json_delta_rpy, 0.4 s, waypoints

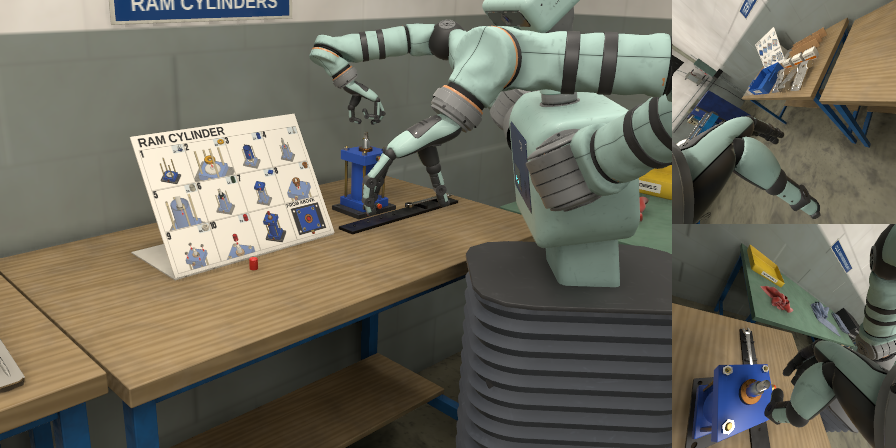R 422 -465 225, 1 1 -100, -100 3 -1, 12, tips 14 22 91, 14 57 92, 5 36 62. L 329 437 308, 0 0 -100, -94 -35 0, 81, tips 13 10 103, 18 -89 104, 3 -90 105. Base. Camera 346 1295 576, 8 -94 -33, -100 -9 1

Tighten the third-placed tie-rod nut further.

{"right": {"position": {"x": -0.8, "y": -44.6, "z": -11.0}, "rotation": {"roll": -0.5, "pitch": 0.3, "yaw": 35.4}, "thumb": {"thumb_x": -0.7, "thumb_y": 0.3, "thumb_z": 0.3}, "index": {"index_x": -0.2, "index_y": -0.2, "index_z": 0.0}, "middle": {"middle_x": -0.1, "middle_y": 0.1, "middle_z": 0.2}}, "left": {"position": {"x": -0.4, "y": -0.6, "z": 0.5}, "rotation": {"roll": 0.1, "pitch": -0.1, "yaw": 0.0}}, "base": {"forward": 0.0, "left": -0.1, "turn_left": 0.0}}
